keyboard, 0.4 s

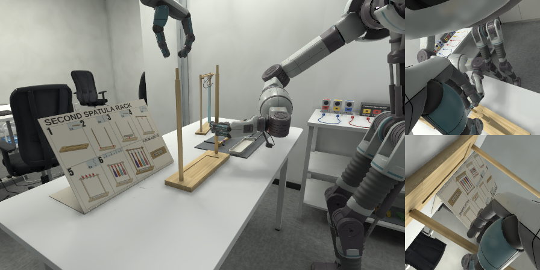R 65 268 968, -71 1 70, -70 2 -71, 32, tips 21 31 153, 30 84 155, 5 84 155. L -82 -28 728, 0 100 2, -90 1 -45, 29, tips 21 -33 153, 34 -83 154, 9 -83 154. Base. Camera 420, 0 30 95, 100 1 0

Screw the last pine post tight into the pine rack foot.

R> d13 s12 thumb 0 1 0 L> x1
